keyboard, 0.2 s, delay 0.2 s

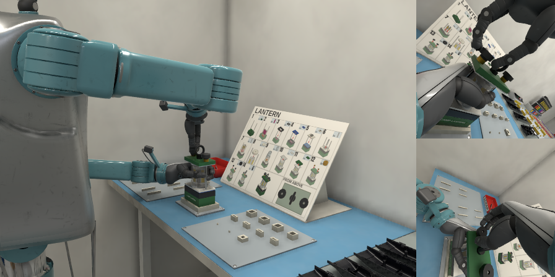R -42 287 1186, 0 100 1, 7 -1 100, 28, tips 15 25 125, 24 68 125, 6 68 125. L -5 354 1124, 60 1 -80, -80 2 -60, 8, tips 21 -37 122, 24 -66 124, 7 -54 122. Base. Camera 455, 0 21 98, 100 -1 0

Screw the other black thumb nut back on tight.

R> f1 L> x8
